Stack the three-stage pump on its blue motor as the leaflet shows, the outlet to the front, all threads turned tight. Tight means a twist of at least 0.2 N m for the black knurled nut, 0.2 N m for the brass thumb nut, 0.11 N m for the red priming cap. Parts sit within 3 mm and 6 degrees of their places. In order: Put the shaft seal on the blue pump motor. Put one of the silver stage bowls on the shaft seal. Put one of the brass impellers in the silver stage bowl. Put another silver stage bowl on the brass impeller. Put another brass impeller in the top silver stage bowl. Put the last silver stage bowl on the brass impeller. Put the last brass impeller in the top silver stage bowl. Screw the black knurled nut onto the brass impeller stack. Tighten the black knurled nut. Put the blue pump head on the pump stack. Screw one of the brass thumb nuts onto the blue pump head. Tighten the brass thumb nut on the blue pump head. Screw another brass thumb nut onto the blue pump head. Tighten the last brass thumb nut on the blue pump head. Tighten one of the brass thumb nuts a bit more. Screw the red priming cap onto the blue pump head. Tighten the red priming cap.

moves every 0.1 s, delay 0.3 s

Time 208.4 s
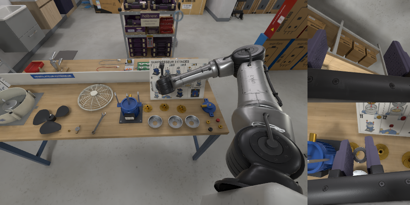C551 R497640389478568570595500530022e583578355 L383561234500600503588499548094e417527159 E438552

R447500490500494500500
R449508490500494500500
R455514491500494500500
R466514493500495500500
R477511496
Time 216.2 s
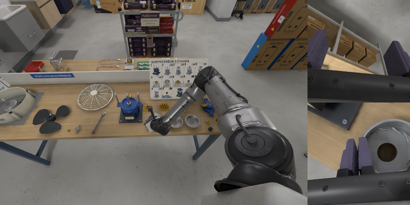C551 R488689355457571556579500561005e561601356 L383560234500600503588499548094e417527159 E438552

R489447505
R488447506
R487447506
R486448506
R482449506501499500500
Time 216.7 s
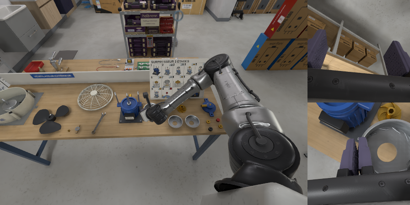C551 R482661357457571556579500561005e567588358 L383560234500600503588499548094e417527159 E438552

R478451507
R471456508500499500500
R465464509500498500500e475491504
R458481513501497500500e466494504
R455499517501496500500
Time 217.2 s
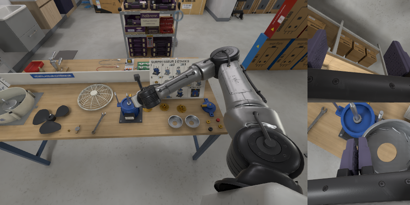C551 R471635361457571555579500562005e566581359 L383560234500600503588499548094e417527159 E438552

R459516520500496500500
R468525521500497501500
R480525518500498500500
R488519512501498500500
R495511506
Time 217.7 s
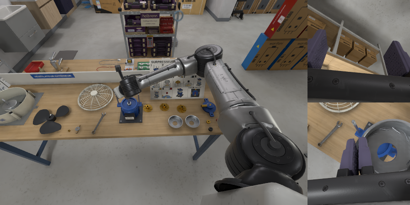C551 R450636370453571552575500567005e549582360 L383560234500600503588499548094e417527159 E438552

hold
hold
hold
R500505500
R500513500
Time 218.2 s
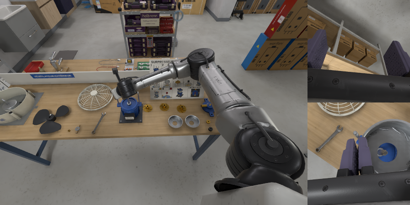C551 R446641373452571552573500568005e546584360 L383560234500600503588499548094e417527159 E438552

R501521500
R501526500
R501531500
R500534500
R500534499
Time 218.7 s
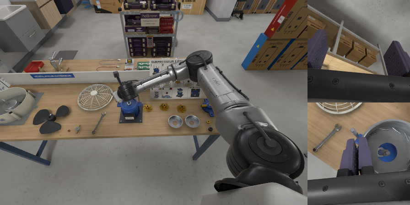C551 R447649373452571552573500568005e545588359 L383560234500600503588499548094e417527159 E438552

R500530499
R500522500
R500514500
R501506500
R500501500
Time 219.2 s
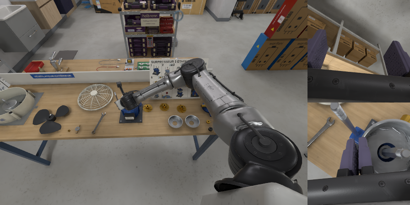C551 R446666373452571552573500568005e541596357 L383560234500600503588499548094e417527159 E438552

R500500500500500499500
hold
hold
R500501500500500500517
hold
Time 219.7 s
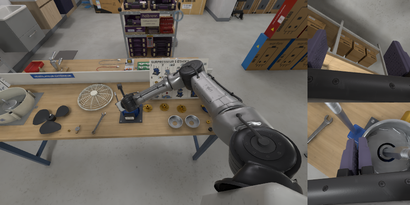C551 R447667373452571552573500568005e540596357 L383560234500600503588499548094e417527159 E438552

hold
hold
hold
hold
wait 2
R505490496500502500500e504491503
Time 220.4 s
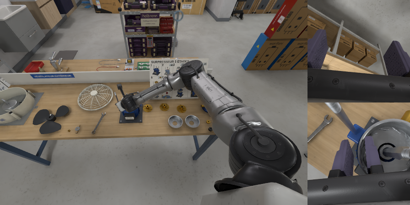C551 R447668373452571552573500568022e540597357 L383560234500600503588499548094e417527159 E438552

R510480490500503500500
R518470485500505500500
R525465481500507500518
R534465482500509500500
R541471487500510500500
R549485496500511500500
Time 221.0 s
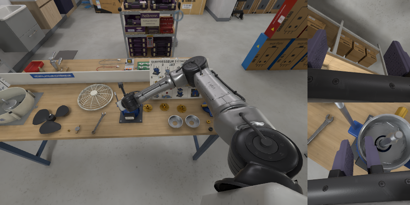C551 R452658368455571555577500564022e547590359 L383560234500600503588499548094e417527159 E438552

R552500506500512500500
R550515515500511500500
R545526520501509500500
R540532523501508500500
R538534525500507500500
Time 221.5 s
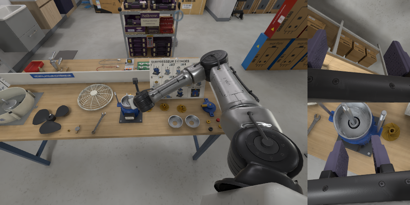C551 R476649365466571562588500547040e566586359 L383560234500600503588499548094e417527159 E438552

R537534526500507500500
R537535525500507500500
R537535524500507500500
R536534524500507500500
R535533524500506500500
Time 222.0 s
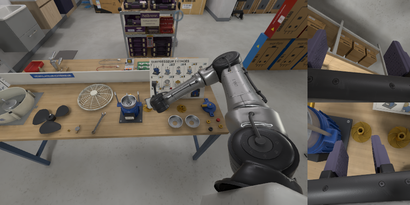C551 R497667378475570567594500535040e575587357 L383560234500600503588499548094e417527159 E438552

R532531522501506500500e499506499
R525524517501505500500e497504500
R517516511500503500500
R509508506
hold
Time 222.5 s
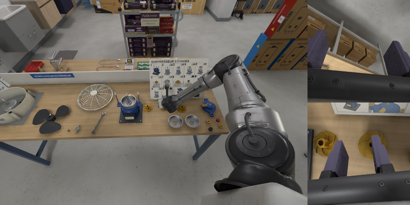C551 R515684391483569570597500523040e576590356 L384560234500600503588499548094e417527159 E438552

hold
hold
R499502501500503500500
R499505503500506500500
R498509505500509500500
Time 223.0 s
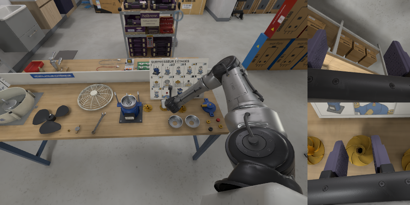C551 R519687393484570570598500522040e576591356 L383560234500600503588499548094e417527159 E438552

R497512506500510500500
R498516504500508500500
R499518503500506500500
R500516501
R500511500
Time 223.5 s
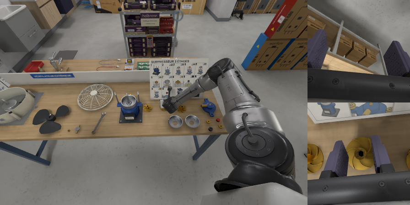C551 R518692395493570571600501509040e570596356 L383560234500600503588499548094e417527159 E438552

R500505500
hold
hold
R500500500500500500460
hold
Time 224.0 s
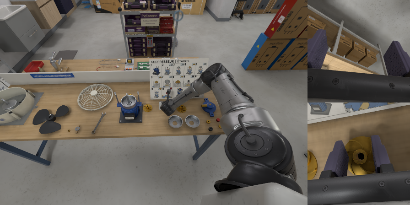C551 R518698396496570572600500505040e567599356 L383560234500600503588499548094e417527159 E438552

hold
hold
hold
hold
hold
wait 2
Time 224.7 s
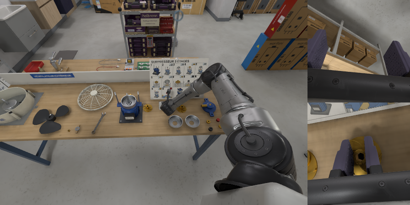C551 R518698396496570572600500505020e567599356 L383560234500600503588499548094e417527159 E438552

hold
R496490499
R491478498
R485465497
R481457496
R479452496
R478451496
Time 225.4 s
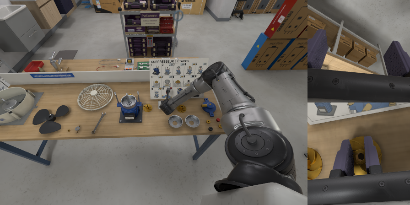C551 R515692395496570572600500505020e569595357 L383560234500600503588499548094e417527159 E438552

R478451496
R477451496
R476451495e498487502
R475451495e494486503
R474452495e492489503
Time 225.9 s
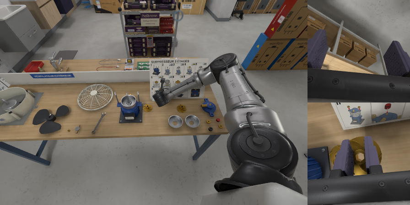C551 R504666393496570571600500505020e573587358 L383560234500600503588499548094e417527159 E438552

R473454494
R468459493
R460467491
R453482490
R450497489501501500500
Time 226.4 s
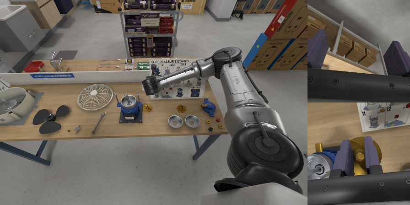C551 R490641389496570571600500505020e567582359 L383560234500600503588499548094e417527159 E438552

R452510489
R456516489
R467516492
R478512495
R490506498
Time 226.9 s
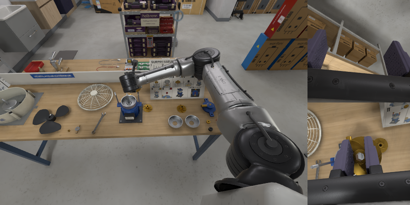C551 R465637384497569572600500504020e543586359 L383560234500600503588499548094e417527159 E438552

hold
hold
hold
hold
R500506499
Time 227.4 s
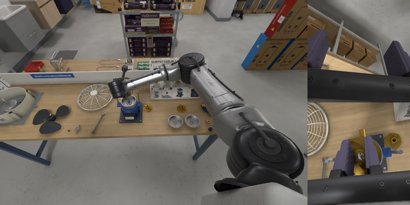C551 R457641382497569572600500504020e537588358 L383560234500600503588499548094e417527159 E438552

R500512499500499499500
R499519499
R499523500e495506498
R500530500
R500533500
R500533500
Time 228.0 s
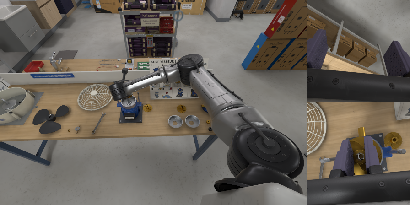C551 R457647381497569572600499505020e535591358 L383560234500600503588499548094e417527159 E438552

R500530500
R500522500
R500513499
R500506500
hold
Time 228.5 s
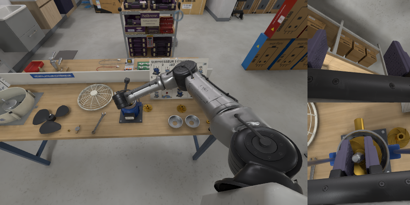C551 R457664381497569572600499505020e532598355 L383560234500600503588499548094e417527159 E438552

hold
hold
R500501500500500500520
hold
hold
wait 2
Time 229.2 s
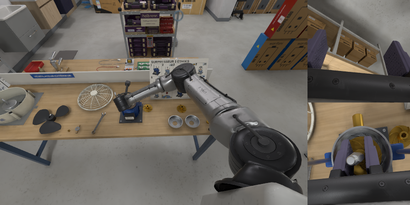C551 R457666381497569572600500505020e532599355 L383560234500600503588499548094e417527159 E438552

hold
hold
hold
R501493491499499500500
R502486480499498500500
R507480469499496500500
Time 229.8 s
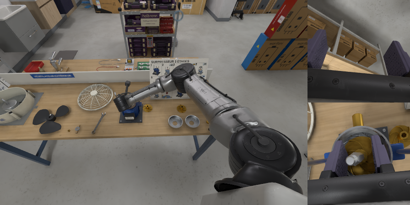C551 R457666381497569572600500505040e532599355 L383560234500600503588499548094e417527159 E438552

R514479461499495500486
R526485460499493500500
R536495465499492500500e531491506
R545507474498493499500
R549516483498494499500
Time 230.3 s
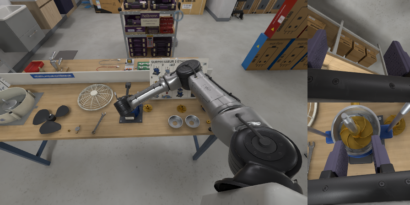C551 R463657365490571570599500513039e540595357 L383560234500600503588499548094e417527159 E438552

R550524491498494500500
R550527496499494500500
R549528499499495499500
R547528499499495500500
R548529500499495500500
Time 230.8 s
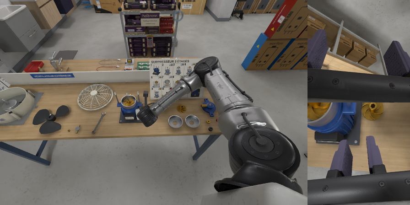C551 R489666357482572567597500525026e561593358 L383560234500600503588499548094e417527159 E438552

R548529499499495500500
R546527499499495499500
R543525500499495499500
R533520500499497500500
R523514500499498500500
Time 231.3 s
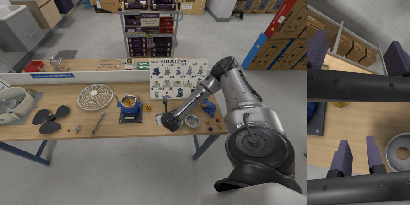C551 R514681356477574564594500534026e577591356 L383560234500600503588499548094e417527159 E438552

R511507500
R504502500
hold
hold
R497507501
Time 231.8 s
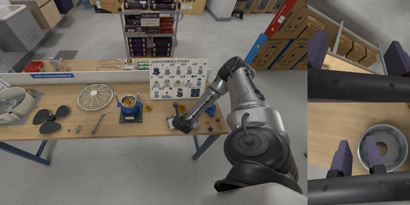C551 R525687356474574562593500538026e582590354 L383560234500600503588499548094e417527159 E438552

R494515502
R494520502500499500500e484513502
R496520501
R499516501
R500511499
R500506499
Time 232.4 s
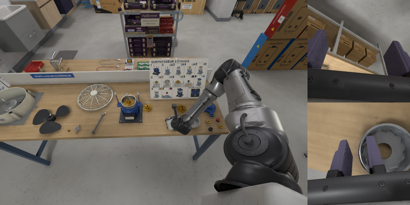C551 R523694357474574562592500539026e576595355 L383560234500600503588499548094e417527159 E438552

R500502500
hold
R500499500500500500474
R500500500
hold
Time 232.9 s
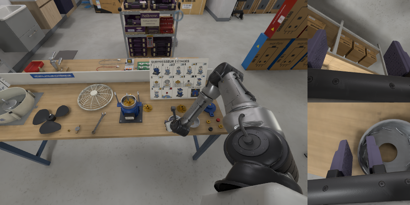C551 R523698357474574562592500538026e575597355 L383560234500600503588499548094e417527159 E438552

hold
hold
hold
hold
hold
hold
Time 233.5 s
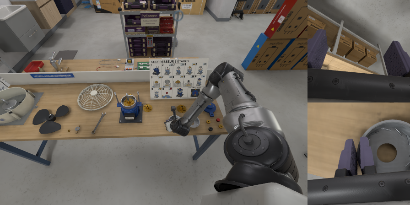C551 R523698357474574562592500539006e575597355 L383560234500600503588499548094e417527159 E438552

hold
R495490501
R490478502500498499500
R485465504500497499500
R481456505501496500500
R479451505501496500500
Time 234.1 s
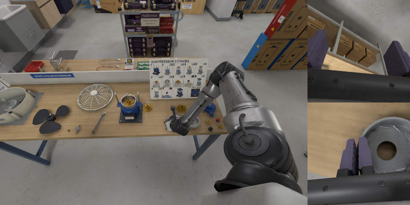C551 R521694357474575561592500539005e576595355 L383560234500600503588499548094e417527159 E438552

R477450505500495500500
R475451506500495500500
R474452506500495500500
R471454507500495500500
R469455508501495500500
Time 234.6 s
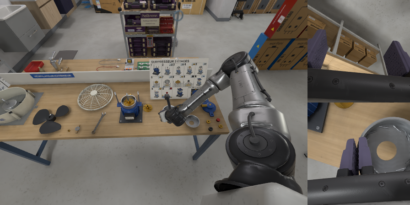C551 R509668360469575559588500547005e584584355 L383560234500600503588499548094e417527159 E438552

R465458508501495500500
R462461508500496500500
R459464509500496500500
R456468510501495500500e473498509
R453474511501495500500
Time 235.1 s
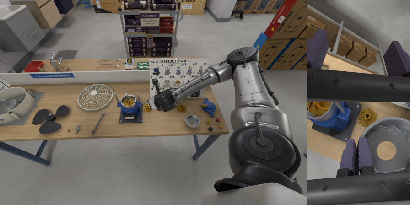C551 R492645363464575556584500554005e582580356 L383560234500600503588499548094e417527159 E438552

R450479511500495500500
R449487511500495500500
R449495511501495501500
R452508510501495501500
R458518509500495500500
